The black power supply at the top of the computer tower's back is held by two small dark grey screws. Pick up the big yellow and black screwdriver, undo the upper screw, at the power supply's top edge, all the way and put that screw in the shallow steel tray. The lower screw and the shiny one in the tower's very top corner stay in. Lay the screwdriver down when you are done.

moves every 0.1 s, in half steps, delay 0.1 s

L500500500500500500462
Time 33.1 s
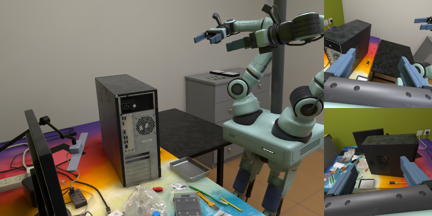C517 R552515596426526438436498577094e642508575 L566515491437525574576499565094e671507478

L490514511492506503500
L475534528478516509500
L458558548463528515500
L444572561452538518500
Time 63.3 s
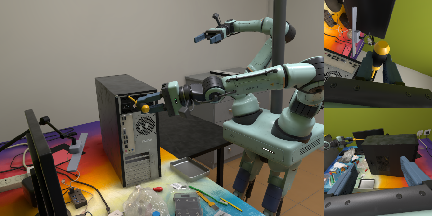C517 R552515596426526438436498577094e642508575 L481556454402517511483402493026e613535448

L500498500465500583500e491694439
L501500498465498583500e476692463
L503500499465498581500e460664491
L504500502466500579500
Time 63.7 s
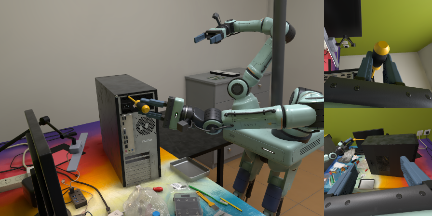C517 R552515596426526438436498577094e642508575 L482556454405472511529405513026e612562438

L503500508466502575500
L501500507466502570500
L497496505469500565500
L498498508477500549500
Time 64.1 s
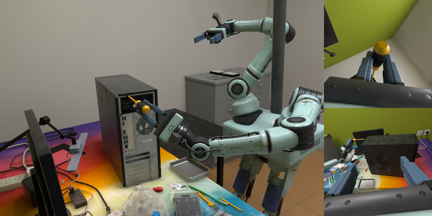C517 R552515596426526438436498577094e642508575 L482555454424438520565429528026e602579442

L497498514
L500500513499500502500
L502500510510500480500
L500498509515500465500
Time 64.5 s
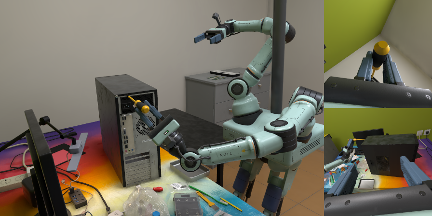C517 R552515596426526438436498577094e642508575 L482555455434428524575442532026e593584449

L500498509520502456500
L499498511521502450500e564464458
L499498511523504446500
L497500510524504445500
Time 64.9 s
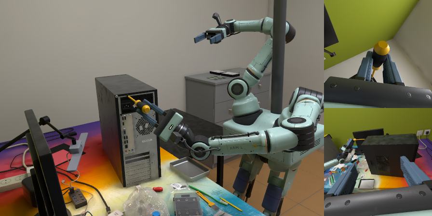C517 R552515596426526438436498577094e642508575 L482555455421441517561425527026e602579442

L498500508525504446500
L496500507525504446500
L497498505524504447500
L498498508524504449500
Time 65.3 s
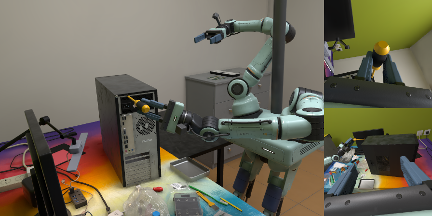C517 R552515596426526438436498577094e642508575 L481555455407466511535408515026e610570438

L500500509522504453500
L500502509516502463500
hold
hold
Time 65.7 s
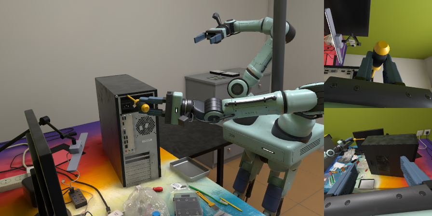C517 R552515596426526438436498577094e642508575 L481555455401492509508400503026e613551441

hold
hold
L502500510505502485500
L504500511512502472500
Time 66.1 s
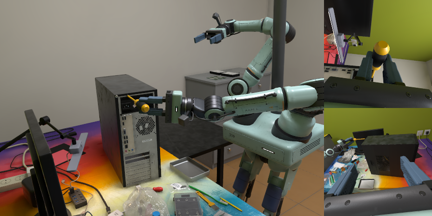C517 R552515596426526438436498577094e642508575 L481555455401494509506400502026e613549441

L504500511517504457500
L501500512520504452500
L501500512524504449500
L501502512525502446500
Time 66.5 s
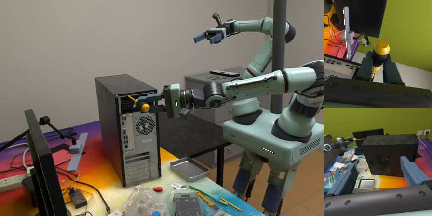C517 R552515596426526438436498577094e642508575 L481555455402515509484401494026e613537447

L501502512525502446500
L501500512526502444500
L501502512527502447500
L499502511526502448500
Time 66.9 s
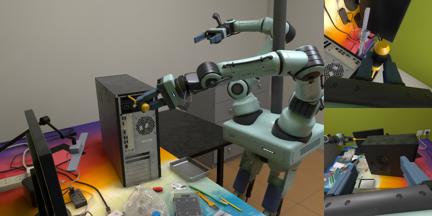C517 R552515596426526438436498577094e642508575 L481556455411543513455412481026e609528456

L499502511524502452500
L499500511522502457500
L499500511515500470500
hold
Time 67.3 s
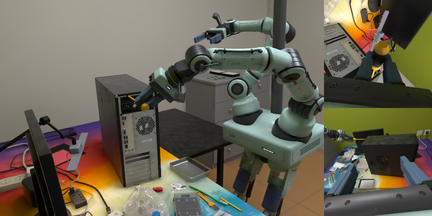C517 R552515596426526438436498577094e642508575 L481556455425563520434430473026e598530462

hold
hold
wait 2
L499502502
L501504494501500503500
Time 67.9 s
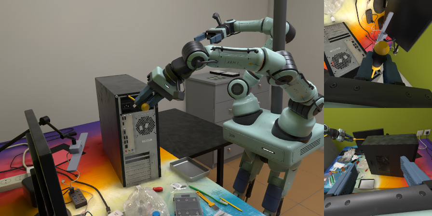C517 R552515596426526438436498577094e642508575 L482556455428566521431434471026e594532465

L502504492495500518500
L504502493486500536500
L505500496478502552500
L504496500471502562500
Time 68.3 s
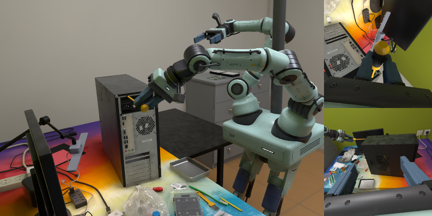C517 R551515596426526438436498577094e642508575 L481556454423561519436428472026e599531461

L500494500467500569500
L498492499466500575500
L500494496465500578500
L501494494465500581500
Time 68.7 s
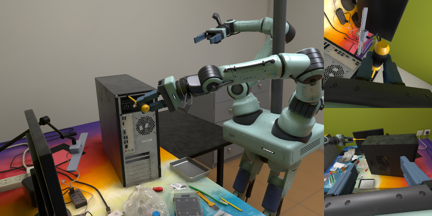C517 R552515596426526438436498577094e642508575 L481556454408536513462409484026e611531452

L502494492466500579500
L500498496469500574500e494712441
L501502498473500567500
L503504504475498559500e474706498
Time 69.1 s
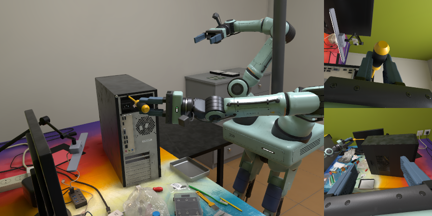C517 R552515596426526438436498577094e642508575 L482555454401490511511401505026e614558438

L502506505478498552500e472660515
L504506506481498546500
L500502509479500550500
L501498507474500556500
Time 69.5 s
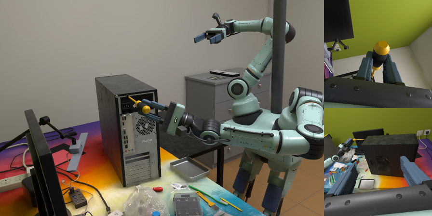C517 R552515596426526438436498577094e642508575 L482556454409461513541410517026e610586439

L498494504470500563500
L497494501470500563500
L496496507475502550500
L498500513485502530500
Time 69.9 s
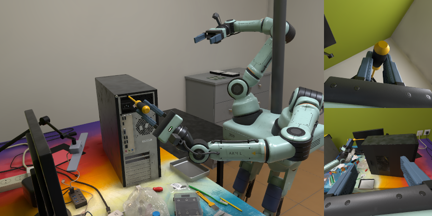C517 R552515596426526438436498577094e642508575 L482555454427435520568432529026e600589445

L500502513497500505500
L502502510509498482500
L500502509515500465500
L500500509518502455500e566492455
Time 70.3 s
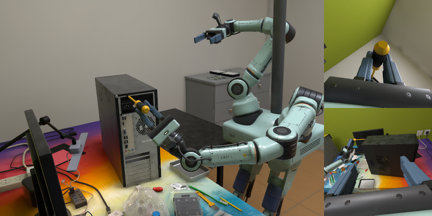C517 R552515596426526438436498577094e642508575 L482556455433429523574441532026e595590449

L499498506521502450500
L499498502523502446500
L500498500522502448500
L500500500521502455500e534488481
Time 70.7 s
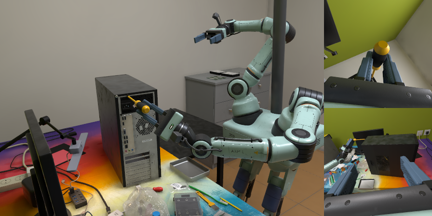C517 R552515596426526438436498577094e642508575 L482556455417447515555420524026e605589442

L501500503517504462500
L499500506517504462500
L498500508518502455500
L500502509522502448500
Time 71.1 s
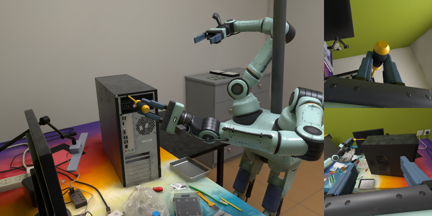C517 R552515596426526438436498577094e642508575 L481556455406467512535407514026e610583438

L500502509525502441500
L500502509526502439500
L498502508527502438500
L498500508526502439500
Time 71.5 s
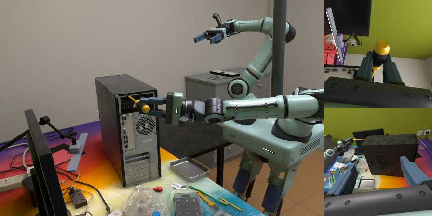C517 R552515596426526438436498577094e642508575 L481556455401491509509400503026e614552440

L498496508528502440500
L498494508527502442500
L498494508526500444500
L501494498525498446500
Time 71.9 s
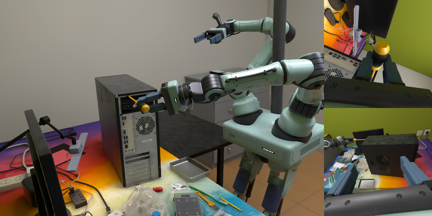C517 R552515596426526438436498577094e642508574 L481556456405528512471405488026e612531452

L501496498525498450500
L501498498524498452500
L498500499523498455500
L498504499518498460500
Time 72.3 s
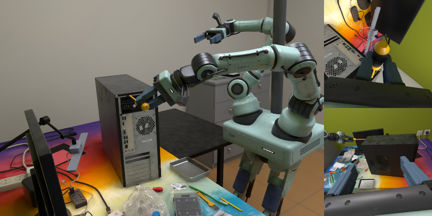C517 R552515596426526438436498577094e642508574 L482555456417553518444421477026e603527461

L498504499511498474500
hold
hold
hold
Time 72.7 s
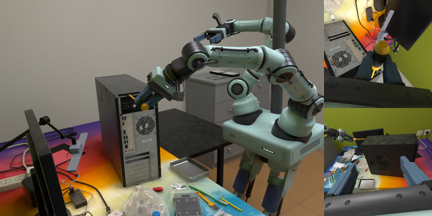C517 R552515596426526438436498577094e642508575 L481556456428565522431434471026e594531466

hold
L504500493498498499500
L508500488
L507502486
L503504490497498501500
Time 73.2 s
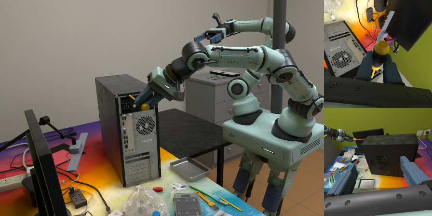C517 R552515596426526438436498577094e642508575 L482556456428566522431434470026e594531466

L500504496493496514500
L504502502486494527500
L509498505480492544500
L514496507476492553500
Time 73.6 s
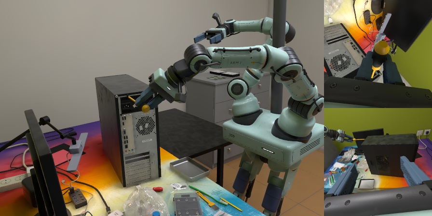C517 R551515596426526438436498577094e642508575 L482557454424562518435429471026e599528464

L512496506470490559500
L511496505467490561500
L509496505465492565500
L509494505464494567500
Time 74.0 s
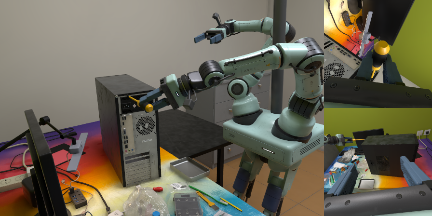C517 R552515596426526438436498577094e642508575 L484556455407537506462409481026e612522459

L507494504463496569500
L504494502462496570500e492596436
L500498500462500570500
L496500498462502570500
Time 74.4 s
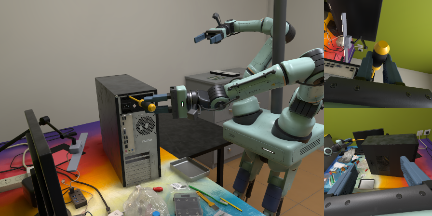C517 R552515596426526438436498577094e642508575 L485556456400501499499400500026e615532450

L495500497462506570500
L493500496463506569500
L492502498464508567500
L491502500466510563500
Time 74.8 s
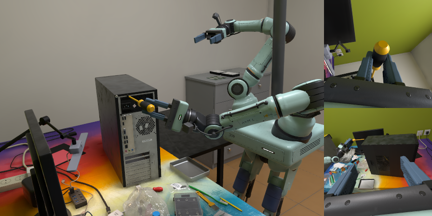C517 R552515596426526438436498577094e642508575 L485555455408462505539410520026e609553442

L488498501469510561500
L487496500471510557500
L487498504477510545500
L490502511
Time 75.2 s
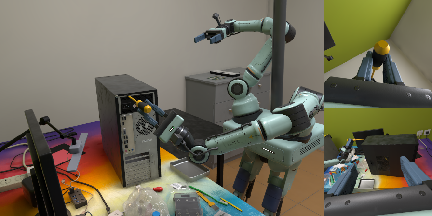C517 R552515596426526438436498577094e642508575 L483555455427434518568434531026e596570447

L496502512499502502500
L500502509509500482500
L500500509515500465500
L498500508518502455500
